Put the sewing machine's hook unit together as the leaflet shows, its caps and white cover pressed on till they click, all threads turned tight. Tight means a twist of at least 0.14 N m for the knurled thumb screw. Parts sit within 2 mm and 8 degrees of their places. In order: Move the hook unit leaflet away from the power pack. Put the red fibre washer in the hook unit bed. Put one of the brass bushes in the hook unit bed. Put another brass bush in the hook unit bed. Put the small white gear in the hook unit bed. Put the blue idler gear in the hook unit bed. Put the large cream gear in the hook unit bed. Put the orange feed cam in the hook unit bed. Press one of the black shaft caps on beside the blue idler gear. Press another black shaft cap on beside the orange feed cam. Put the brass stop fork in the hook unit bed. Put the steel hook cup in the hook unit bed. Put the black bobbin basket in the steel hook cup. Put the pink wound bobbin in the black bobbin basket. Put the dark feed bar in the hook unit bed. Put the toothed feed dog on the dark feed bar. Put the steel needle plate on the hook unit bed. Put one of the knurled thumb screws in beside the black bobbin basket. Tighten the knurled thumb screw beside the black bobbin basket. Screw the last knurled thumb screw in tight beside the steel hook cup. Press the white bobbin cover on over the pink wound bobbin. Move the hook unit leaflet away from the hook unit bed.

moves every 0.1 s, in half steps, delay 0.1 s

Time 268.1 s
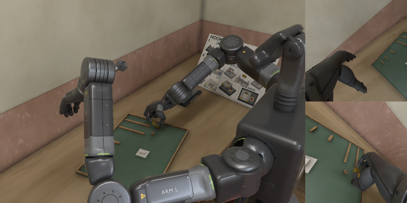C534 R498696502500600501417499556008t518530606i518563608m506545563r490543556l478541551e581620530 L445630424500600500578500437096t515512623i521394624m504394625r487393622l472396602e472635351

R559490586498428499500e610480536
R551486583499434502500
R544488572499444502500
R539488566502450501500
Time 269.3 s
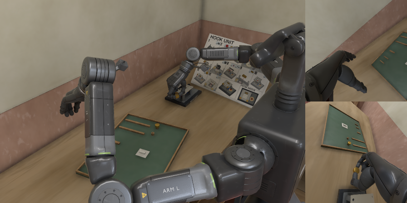C534 R527690550500600500424500435008t518530606i518563608m506545563r490543556l478541551e614635542 L445630424500600500578500437096t515512623i521394624m504394625r487393622l472396602e472634351

R542494565501438498500
R527506543501460498500
R517518524
R509516508
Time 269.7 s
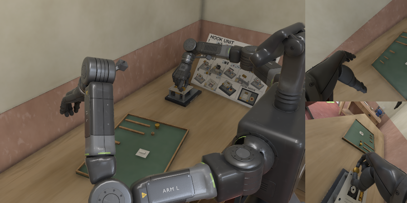C534 R534690562499600499451499413008t518530606i518563608m506545563r490543556l478541551e604637540 L445630424500600500578500437096t515512623i521394624m504394625r487393622l472396602e472634351

hold
R503498500501500498500
hold
hold
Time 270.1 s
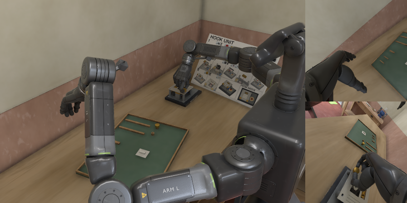C534 R535692562500600499451500413008t518530606i518563608m506545563r490543556l478541551e604638540 L445630424500600500578500437096t515512623i521394624m504394625r487393622l472396602e472634351

hold
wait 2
R500496497
hold
hold
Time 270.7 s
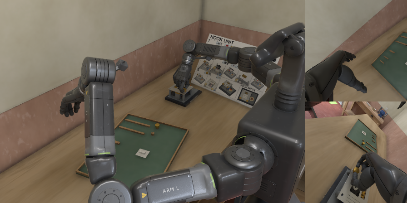C534 R535692562501600500451500413008t518530606i518563608m506545563r490543556l478541551e604638540 L445630424500600500578500437096t515512623i521394624m504394625r487393622l472396602e472634351

hold
hold
R501500498
R500502497
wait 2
R501500498
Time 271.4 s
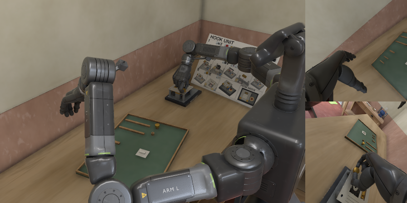C534 R535692562501600500451500413008t518530606i518563608m506545563r490543556l478541551e604638540 L445630424500600500578500437096t515512623i521394624m504394625r487393622l472396602e472634351

R501502498
R501506498
R501506498
R501506498
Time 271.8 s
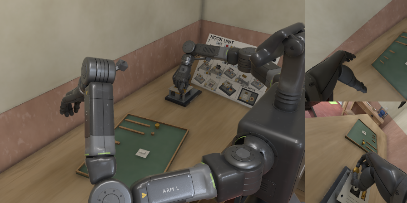C534 R534693562501600500451500413008t518530606i518563608m506545563r490543556l478541551e603638540 L445630424500600500578500437096t515512623i521394624m504394625r487393622l472396602e472634351

R501504498
hold
hold
R503498497500506500500
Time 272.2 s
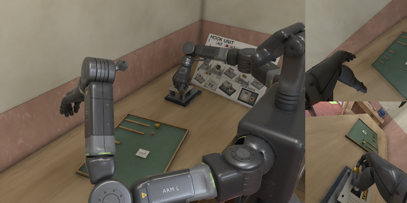C534 R534694562501600500451500413008t518530606i518563608m506545563r490543556l478541551e603639540 L445630424500600500578500437096t515512623i521394624m504394625r487393622l472396602e472634351

R503498500500542500500t500507497i501493497e552490512
R503498500501580498500
R503498500500606500500
R504498498502608501500i501492497e608480503
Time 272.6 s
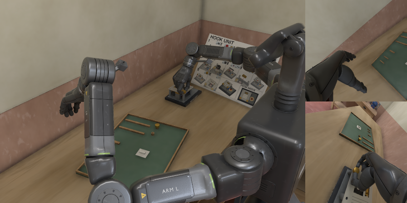C534 R535694562502600500425501434008t517530607i518563607m506545563r490543556l478541551e618637542 L445630424500600500578500437096t515512623i521394624m504394625r487393622l472396602e472635351

R503498500502600501500
R501498498502590501500e558460495
R501498498500584500500
R503498497500578500500
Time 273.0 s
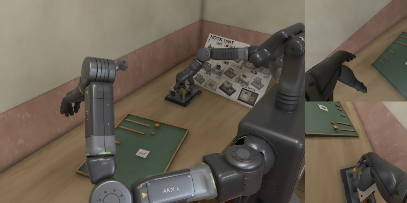C534 R535694562501600500400501494008t517530607i518563608m506545563r490543556l478541551e631630541 L445630424500600500578500437096t515512623i521394624m504394625r487393622l472396602e472635351

R503498497500574500500
R503500497500574500500e498472499
R503500497501578498500
R503498497501580498500
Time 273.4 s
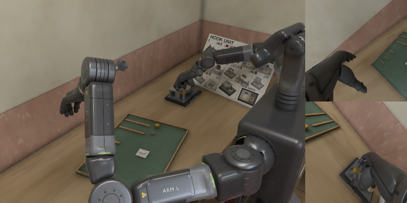C534 R535694562500600499407501537008t517530607i518563608m506545563r490543556l478541551e632627541 L445630424500600500578500437096t515512623i521394624m504394625r487393622l472396602e472635351

R503500497501586498500e460486501
R501500496501598498500
R501500496501606498500
R501498496501612498500e406494498
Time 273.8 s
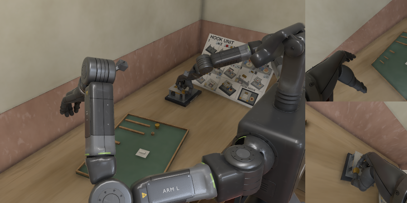C534 R535694562500600499450501587008t516531607i518563608m506545563r490543556l478541551e622623541 L445630424500600500578500437096t515512623i521394624m504394625r487393622l472396602e472635351

R501498496500612497500
R500498497501614496500e390496486
R500498497501612496500
R500498497501612496500
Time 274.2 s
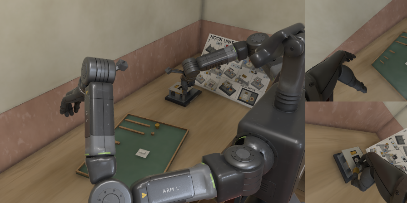C534 R535694562500600499522501597008t517531607i518563608m506545563r490543556l478541551e603623539 L445630424500600500578500437096t515512623i521394624m504394625r487393622l472396602e472635351

R501498496500588497500t501504498i501496498e421516480
Rt501500500i500499500
Rt500499500i500501500
R501498498500498500500t500498500i500501500
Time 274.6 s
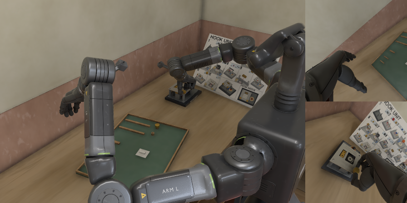C534 R535694562500600500565500576008t517531607i518563608m506545563r490543556l478541551e594625537 L445630424500600500578500437096t515512623i521394624m504394625r487393622l472396602e472635351

R501500498500472500500
R503500500499428502500
R503498500497394500500e586484521
R503496500499380502500
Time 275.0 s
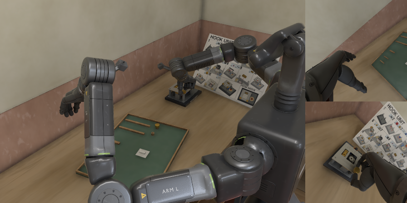C534 R535695562500600499539500592011t517529607i518565608m506545563r490543556l478541551e603623539 L445630424500600500578500437096t515512623i521394624m504394625r487393622l472396602e472635351

R503496500500378500500
R503498500499376502500e610502507
R503498500499382502500i500499499
R502498501500396503500e577504498
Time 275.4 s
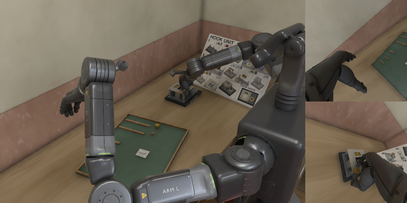C534 R535694562502600499469502595011t517529607i518565608m506545563r490543556l478541551e619623541 L445630424500600500578500437096t515512623i521394624m504394625r487393622l472396602e472635351

R503500500500404503500
R502498501499414502500e535500495
R502496501499424502500
R502496501499430502500
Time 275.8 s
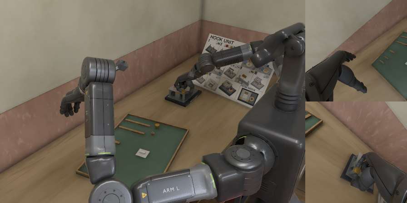C534 R535695562502600499413502550011t517529607i518565607m506545563r490543556l478541551e631624541 L445630424500600500578500437096t515512623i521394624m504394625r487393622l472396602e472635352

R502496501499430502500e507532501
R502498501499426502500e496548505
R500498500500424503500e485560506
R500500500500420503500e473564504
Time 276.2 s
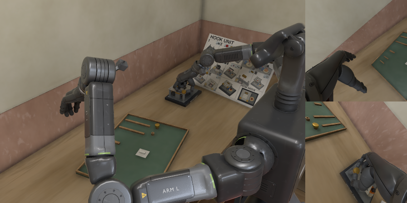C534 R535694562501600499400501504011t517529607i518564607m506545563r490543556l478541551e631632541 L445630424500600500578500437096t515512623i521394624m504394625r487393622l472396602e472635351

R501498498499408502500i500500501e449560502
R501498498500394500500
R500498497500384500500
R500498497499384502500t501502500m500499511r500497510l501498508
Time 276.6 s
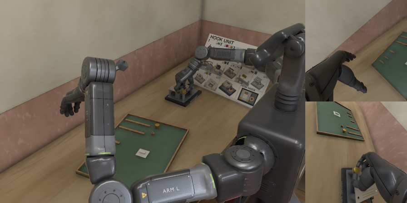C534 R535694562501600499417500444011t517528607i518565608m506545563r490543556l478541551e616641542 L445630424500600500578500437096t515512623i521394624m504394625r487393622l472396602e472635351

R501498496499420502500t501505500l501498509
Rm500500509
R503496500503496500500t500501499i500497499
R501496498503510497500t500504497i501495497m500500499r500500499l500500499
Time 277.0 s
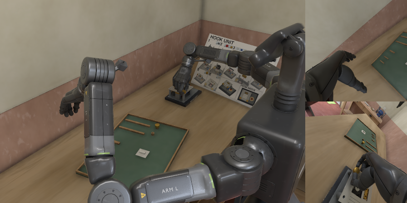C534 R535695562500600498450498413009t517530607i518565608m506544574r490540565l479539559e605642540 L445630424500600500578500437096t515512623i521394624m504394625r487393622l472396602e472635351

R501498498503546497500t501507496i502492496m500500497r500500497l501500497e554492510
R502498501503586497500i501493497m500500497
R503496500503610500500t501508497m500500497r500500497l501501497
R504496498502614501500m500500497r500500497e608476503
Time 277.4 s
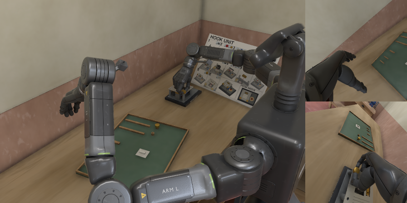C534 R535695562501600499429501430008t517530606i518563607m506544571r490540563l479539557e614641542 L445630424500600500578500437096t515512623i521394624m504394625r487393622l472396602e472635351

R504496498502604501500m500500497l500500498
R503496497502594501500i501493497m500500497r500500497l500500498
R501498498502584501500
R503498497502580501500m500500497r500501497l500501498e520474498
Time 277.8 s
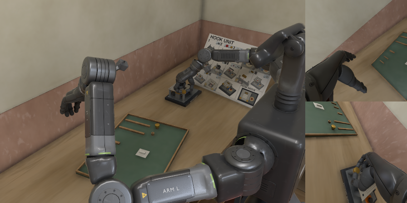C534 R535695562501600499400501500007t517531606i518563608m506544567r490540559l479540554e632635541 L445630424500600500578500437096t515512623i521394624m504394625r487393622l472396602e472635351

R503498497500578500500
R503498497500580500500m500500497l500501498e492474501
R501498496501584498500
R501496496503592500500m500501498r500501499l500501499
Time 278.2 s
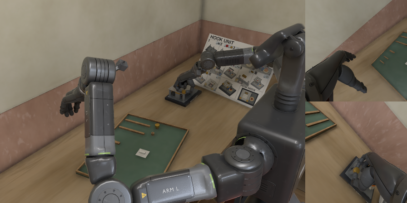C534 R535695562501600498414501551007t517531606i518563608m507544564r490541557l478541552e632631541 L445630424500600500578500437096t515512623i521394624m504394625r487393622l472396602e472635352

R501496496503600500500
R500496497503612500500
R500496497501620498500r499502499e402494500
R500496497501624498500
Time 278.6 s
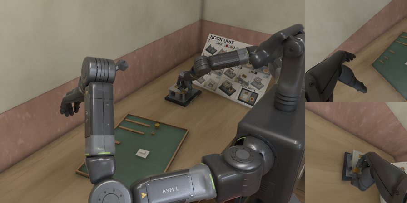C534 R535695562500600499466501594008t517531606i518563608m506545563r490542556l478542551e620631542 L445630424500600500578500437096t515512623i521394624m504394625r487393622l472396602e472635352

R500496497503622497500e382500487
R500496497503622497500
R500496497503616497500
R500496497501578498500
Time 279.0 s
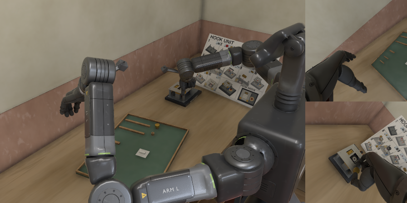C534 R535695562500600499546501589008t517531606i518563608m506545563r489543556l478542551e599633539 L445630424500600500578500437096t515512623i521394624m504394625r487393622l472396602e472635351

R500496497501536498500e465502489
R501496498500508500500
hold
Rt501506497i501493497
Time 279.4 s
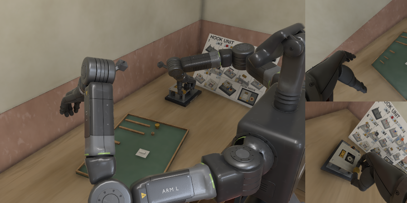C534 R535695562500600500566500575008t517531606i518563608m506545563r489543556l478542551e595633538 L445630424500600500578500437096t515512623i521394624m504394625r487393622l472396602e472635351

Rt501503499i501497499
R501496498500498500500t499500500i500499500
R501496498500496500500t500499500i500501500
R501498498500494500500t500499500i500501500
R501498498500470500500
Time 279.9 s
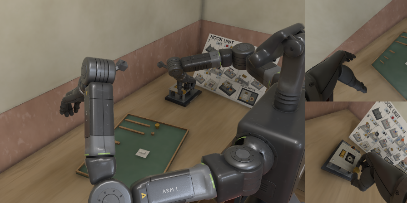C534 R535694562500600499565500576009t517530607i518564608m506545563r489543556l478542551e596633538 L445630424500600500578500437096t515512623i521394624m504394625r487393622l472396602e472635351

R503498500500428500500t500499500
R504498501499394502500i500499499e589484521
R504498501499380502500
R503498500499378502500
